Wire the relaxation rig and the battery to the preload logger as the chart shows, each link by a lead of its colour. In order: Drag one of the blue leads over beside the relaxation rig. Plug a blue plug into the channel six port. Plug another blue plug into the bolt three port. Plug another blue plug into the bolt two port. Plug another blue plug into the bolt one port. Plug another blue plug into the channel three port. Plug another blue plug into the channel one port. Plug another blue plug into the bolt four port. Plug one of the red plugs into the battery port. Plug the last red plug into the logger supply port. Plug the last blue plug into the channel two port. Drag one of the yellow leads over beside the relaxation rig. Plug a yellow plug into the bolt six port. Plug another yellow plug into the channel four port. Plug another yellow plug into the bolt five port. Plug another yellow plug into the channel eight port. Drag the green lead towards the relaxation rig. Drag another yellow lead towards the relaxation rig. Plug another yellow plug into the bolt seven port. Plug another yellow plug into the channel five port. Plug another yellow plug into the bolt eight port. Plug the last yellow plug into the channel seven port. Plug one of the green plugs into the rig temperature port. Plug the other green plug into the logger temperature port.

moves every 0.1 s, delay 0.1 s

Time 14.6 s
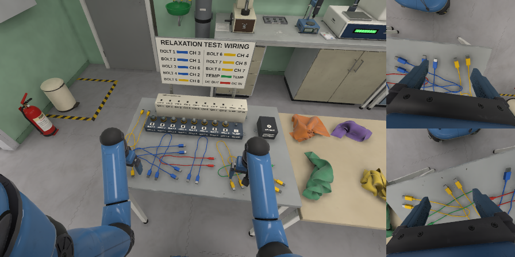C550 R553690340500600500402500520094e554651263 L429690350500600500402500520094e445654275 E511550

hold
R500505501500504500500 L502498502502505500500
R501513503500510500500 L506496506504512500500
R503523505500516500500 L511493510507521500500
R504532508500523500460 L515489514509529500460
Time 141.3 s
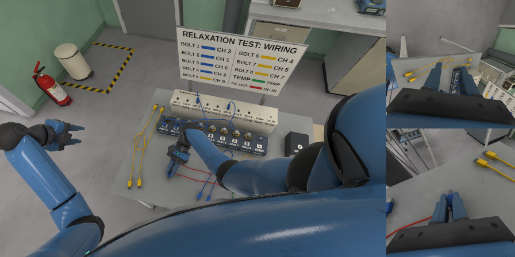C560 R472718313458558431414500552015e531648292 L392659335516586548527449582040e425647252 E479560

R496454528518487510500
R495453539523482513500
R495458547526480515500
R496463552526480516500
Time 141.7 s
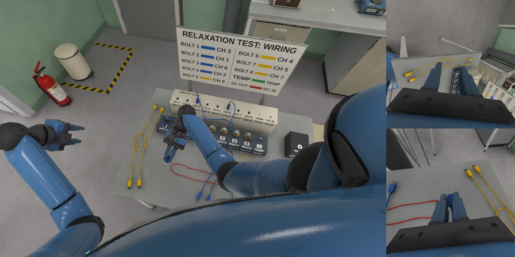C560 R470699327461571441408474529015e531648291 L392659336516586549527449582040e425648252 E479560

R499465554526480515500
R502466554525480515500
R504467554525480514500
R505469554525480512500
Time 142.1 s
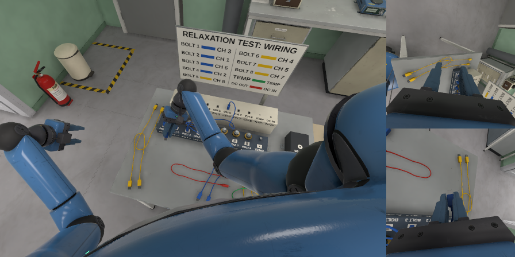C560 R471684351459581459415449485015e528644301 L392659335516586548527449582040e425648252 E479560

R506470555525480511500
R508472556526480511500
R509475558527480510500
R511481559528479509500
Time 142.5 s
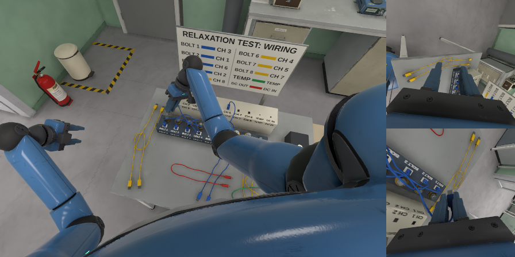C560 R474671376454586479436451441015e528637313 L392659336516586548527449582040e425648252 E479560

R512491558530479508500
R512511554531481506500
R511529547530483504500
R509538535524486502500
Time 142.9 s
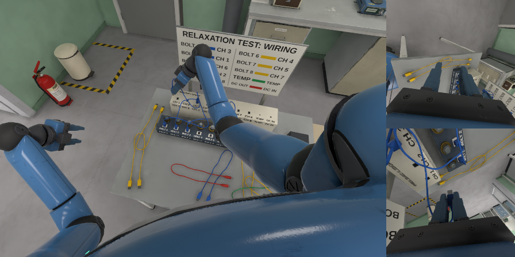C560 R479671401448585502464480409015e530631322 L392659335516586548527449582040e425647252 E479560

R506539522518490501500
R503534510510496500500
R501526501
R500514498
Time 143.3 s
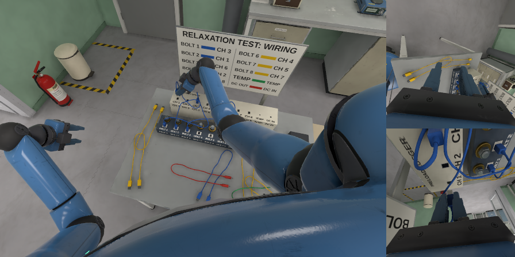C560 R481686409446583514475500403015e532630324 L392659335516586548527449582040e425648252 E479560

hold
hold
hold
hold
R499502499500499501500
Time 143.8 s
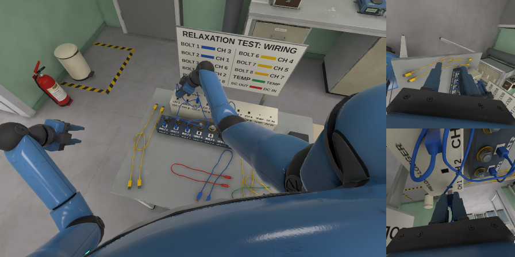C560 R481689409446583514475500403015e532630324 L392659336516586548527449582040e425647252 E479560

R499504499
R500505499
R501506499499500500500
R500505499
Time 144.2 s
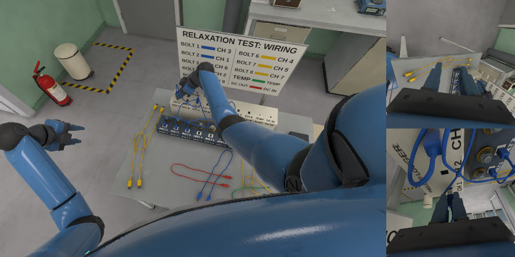C560 R481690409445583514476500403015e532630324 L392659336516586548527449582040e425647252 E479560

R500504500
hold
R500502499
hold
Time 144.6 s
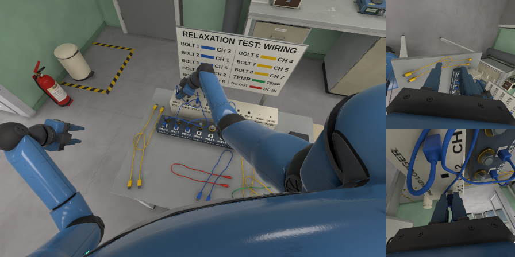C560 R481692409445583513476500403015e531630324 L392659336516586548527449582040e425648252 E479560

hold
R500502499
R500504499500500499500
R500507499
R500508499
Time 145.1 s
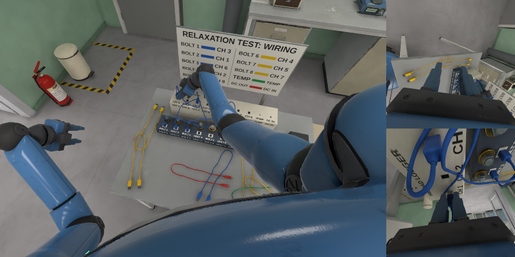C560 R481692409445583514476500403015e531630325 L392659336516586548527449582040e425648252 E479560

R500508499
R500510499
R500511499
R500513499
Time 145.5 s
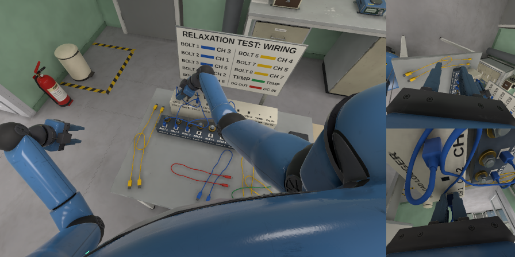C560 R481694410445582514476501403015e531629326 L392659336516586549527449582040e425648253 E479560

R500512499
R500509499
R500507499
R500504499
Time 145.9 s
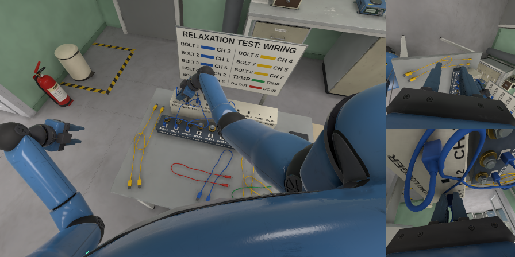C560 R481695410445582514476501403015e531629326 L392659336516586549527449582040e425648253 E479560

R499502499
R499500499
R500499499
hold
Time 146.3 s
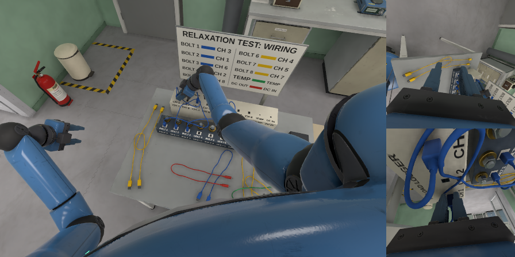C560 R481694409446583514476500403015e531629325 L392659335516586548527449582040e425647252 E479560

hold
R500501499500500499513
R501502499
R501502499499499500500
hold
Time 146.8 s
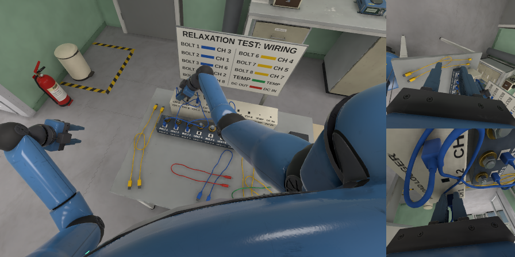C560 R481694409446583514476500403015e531629325 L392659336516586549527449582040e425647252 E479560

hold
hold
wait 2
R507490500
R513477498
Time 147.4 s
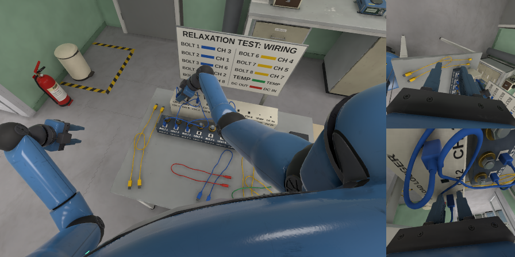C560 R481695409446583513476500403028e531629326 L392659336516586548527449582040e425648252 E479560

R516462491495505500500
R515453481487510499508
R506456471479516499500
R496468464473520498500
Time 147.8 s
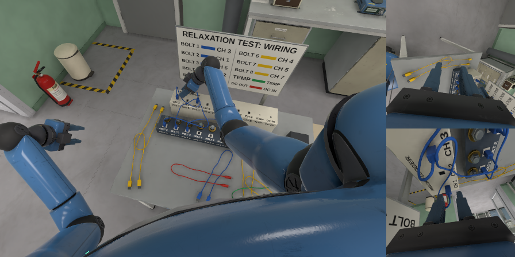C560 R487680404447584509469491405028e534633320 L392659335516586548527449582040e425647252 E479560

R490486457470521497500
R489500452469521497500
R489510448469520497500
R489515448470520497500
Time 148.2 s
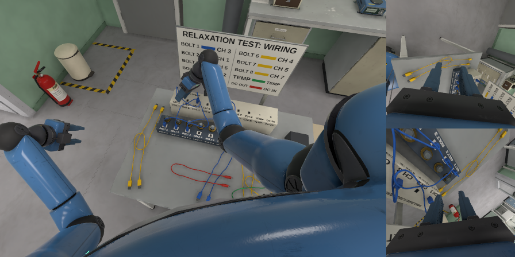C560 R485672386450586489441457431036e533636317 L392659336516586548527449582040e425647252 E479560

R491514455474517497500
R493511465480513497500
R496506480489507498500
R499502493496502500500
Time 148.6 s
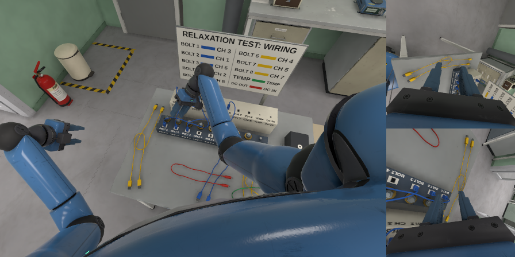C560 R480678367449581470425441469036e533641309 L392659336516586548527449582040e425648252 E479560

hold
hold
B499499500
R500500500 B493496500
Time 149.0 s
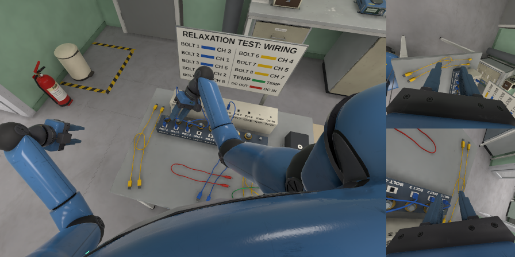C560 R480678365448580468425440472036e533642308 L392659335516586548527449582040e425647252 E479560

B481491500
B467485499
B458481498
B454479498
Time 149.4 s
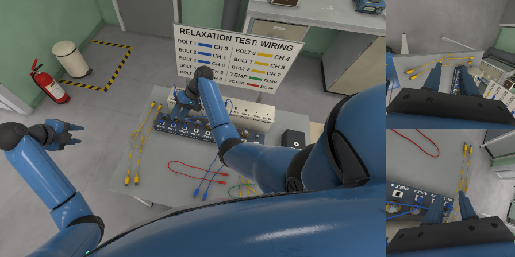C561 R481679364449580468425440472036e535641305 L393660335516586548527450582040e428647250 E479560

B455479498
B460481499
B470486499
B483492499
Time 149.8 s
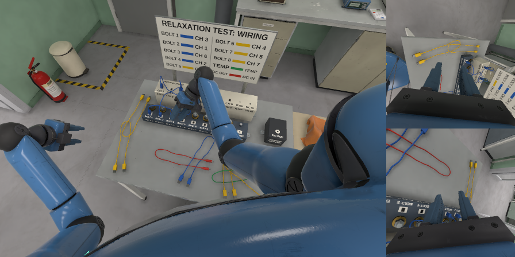C560 R479678366448579469425440472036e531642310 L391658336515586549527449581040e423648254 E479560

hold
hold
hold
hold
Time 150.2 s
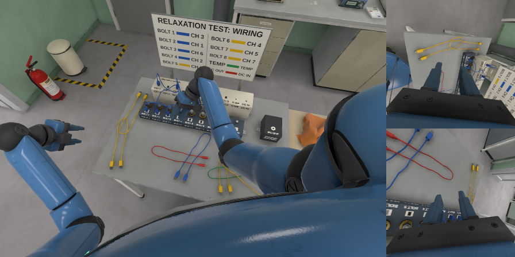C560 R480678366448580468425440472036e533641308 L392659336515586549527449582040e425648252 E479560

hold
hold
hold
hold
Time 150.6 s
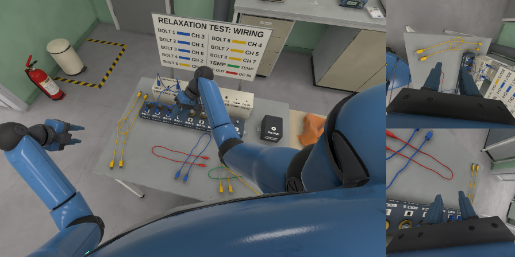C560 R480678366448580468425440472036e533641308 L391659336516586549527449582040e425648252 E479560

hold
hold
R501508492495503497500
R503517481488507494500
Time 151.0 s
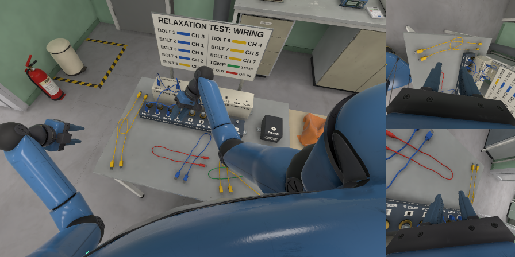C560 R480679365448580468425440472036e533641308 L392659335516586548527449582040e426647252 E479560

R505526470482511490500
R505532463478514487500
R505535460476515486500
R506535460476515485500
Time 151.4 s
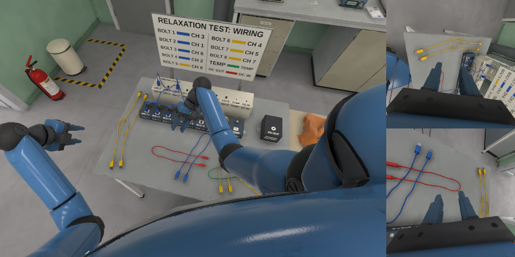C560 R481690354454577456415448499036e533644304 L392659336516586548527449582040e425648252 E479560

R507533459476514484500
R507530459477514484500
R507526463480512485500
R507521469483510487500
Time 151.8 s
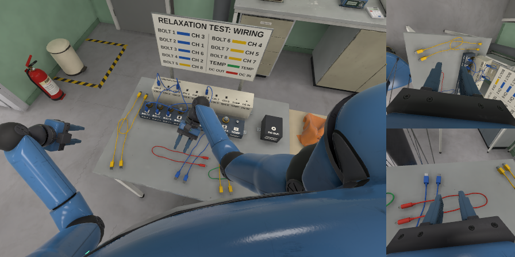C560 R484705335459567439409476534036e534646298 L392659335516586548527449582040e425647252 E479560

R505515476487508490500
R503510484491506493500
R502505492
hold
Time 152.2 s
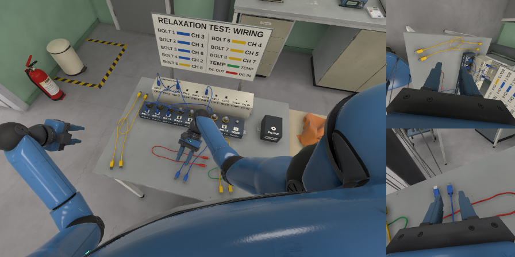C560 R486712325461560430413499549036e535647296 L392659336516586548527449582040e425647252 E479560

R500500500500500500500
hold
hold
R495506493501498500490
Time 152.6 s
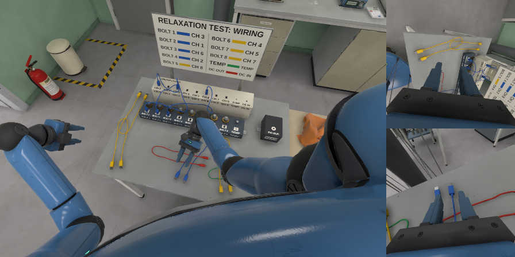C560 R487712324461560430413500549036e535647295 L392659336516586548527449582040e425647252 E479560

R490513485
R489516481500499500500
R491516482
R493513486
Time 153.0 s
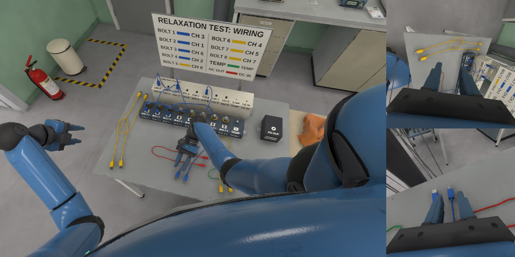C560 R483717319462560429412500547026e534648293 L392659336516586548527449582040e425648252 E479560

R495509490
R498504495
hold
hold
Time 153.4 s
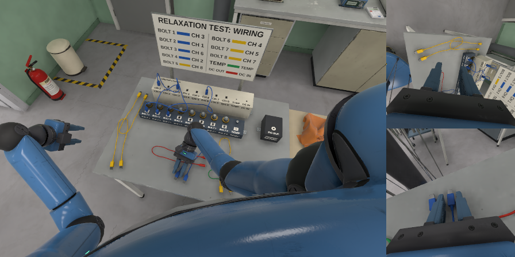C560 R481721314462560429412500547026e533648292 L392659336516586548527449582040e425647252 E479560

R500500500500500500474
hold
hold
hold
hold
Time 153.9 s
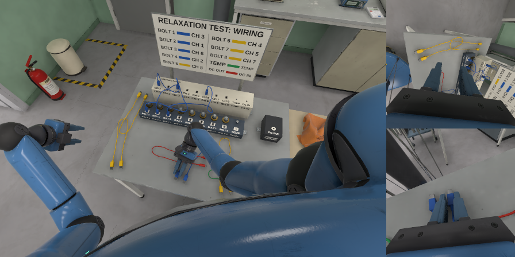C560 R481722314462560429412500547016e533648292 L392659336516586548527449582040e425647252 E479560

hold
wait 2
R500488499
R499475502501499501500
R497467515508493507500
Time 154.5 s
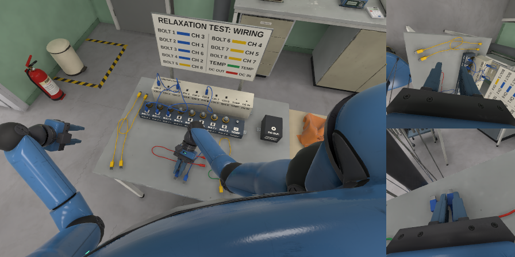C560 R481718314462560430412500547015e534649290 L392659335516586548527449582040e425648252 E479560

R495463531515487514500
R493467541519483517500
R492473546521481519500
R493475547522481519500
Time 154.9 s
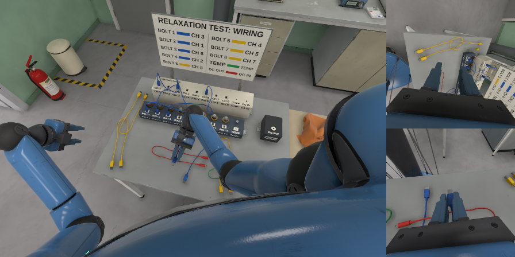C560 R478703329462568438407471525015e533648293 L392659336516586549527449582040e425648252 E479560

R494475547523481518500
R495475545524481518500
R496474543524481517500
R498475541525481516500
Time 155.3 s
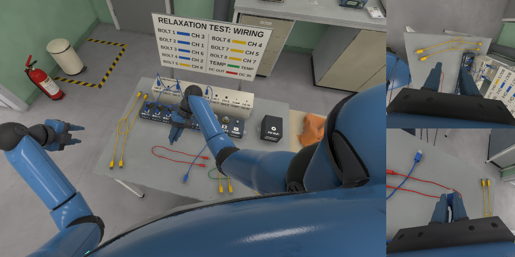C560 R476692349458577452418445483015e531644302 L392659335516586548527449582040e425648252 E479560

R499476541525480515500
R501480540526480514500
R502485539527481512500
R506497540529482510500
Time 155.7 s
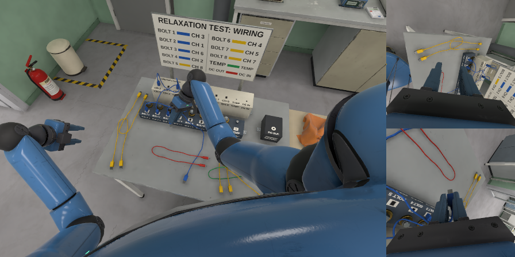C560 R476683367452583470443445439015e530640309 L392659336516586548527449582040e425647252 E479560

R509510540531484508500
R510524537532486506500
R511534532531487504500
R510539524527489502500
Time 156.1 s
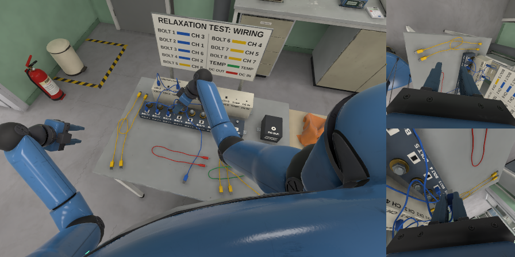C560 R480689384447585497467476409015e532640310 L392659336516586548527449582040e425648252 E479560

R507537517521492501500
R504531508512496500500
R501523501
R500513498500501500500
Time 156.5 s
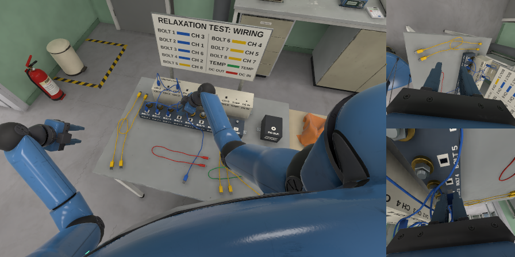C560 R482703391445583513477501403015e535642307 L392659336516586548527449582040e425647252 E479560

R500504499
hold
hold
hold
hold
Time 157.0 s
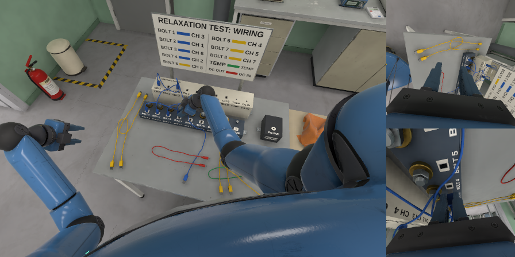C560 R482706391446583513476500403015e535642307 L392659336516586548527449582040e425647252 E479560

hold
hold
R500499499
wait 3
R500502500
R501504500
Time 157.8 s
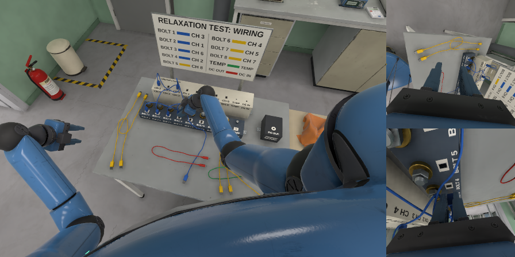C560 R482706390446583513476500403015e535642307 L392659336516586548527449582040e425647252 E479560

R501504500
R501504501500500499500
R500505501
R500506500
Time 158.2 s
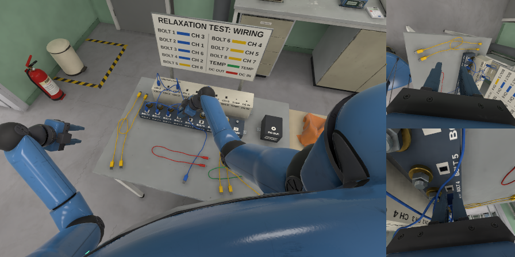C560 R483707390446583513477500403015e534642307 L392659336516586548527449582040e425648252 E479560

R500506499
R500505499
R500507499
R500508499
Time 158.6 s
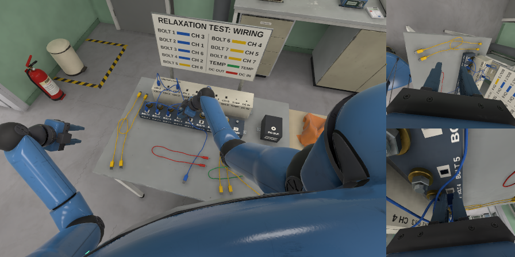C560 R482709391446583513476500403015e534642308 L392659336516586549527449582040e425648252 E479560

R500508499
R500510499
R500512499
R500513499499500499500
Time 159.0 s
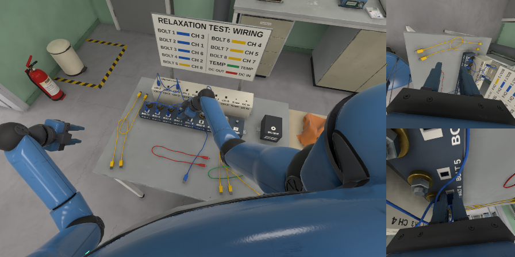C560 R482711392445583514477501403015e534641309 L392659336516586549527449582040e425648253 E479560

R500509499
R500504499
R500502499
R500499499
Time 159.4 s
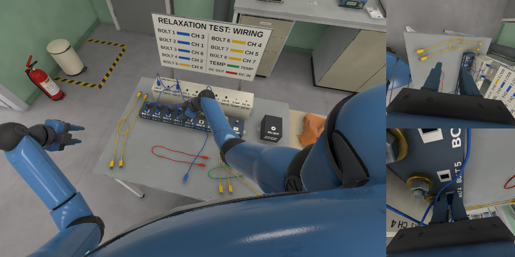C560 R483712391445582514477500403015e534641309 L392659336516586549527449582040e425648252 E479560

hold
hold
hold
hold
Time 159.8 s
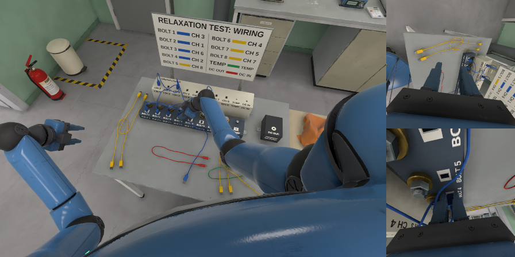C560 R483711390446583513477500403015e534642308 L392659335516586548527449582040e425647252 E479560

R501500500500500500513
hold
R501501500
hold
hold
